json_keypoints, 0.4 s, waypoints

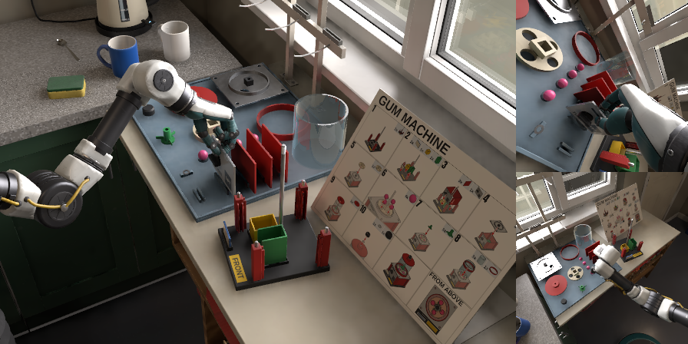R 575 -449 103, -13 -31 -94, 90 -43 1, 0, tips 15 41 124, 20 56 125, 4 55 124, -10 40 66, -21 39 59. Base. Camera -272 -1088 969, 63 40 -66, 54 -84 0
{"arm": {"points": [591.5, -412.2, 215.6, 566.3, -444.9, 102.5, 584.4, -453.4, 102.7], "thumb": [15.3, 40.6, 124.0], "index": [19.9, 56.3, 124.8], "middle": [4.2, 55.0, 123.6], "ring": [-10.1, 40.3, 65.9], "little": [-21.4, 39.3, 59.5]}, "base": [0.0, 0.0, 0.000]}

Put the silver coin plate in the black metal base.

{"arm": {"points": [566.9, -454.3, 290.4, 540.1, -486.1, 177.3, 557.6, -495.6, 177.6], "thumb": [15.8, 54.8, 118.3], "index": [20.3, 49.7, 122.3], "middle": [4.6, 48.2, 120.0], "ring": [-10.2, 40.6, 65.3], "little": [-21.4, 39.3, 59.2]}, "base": [0.0, 0.1, 0.000]}
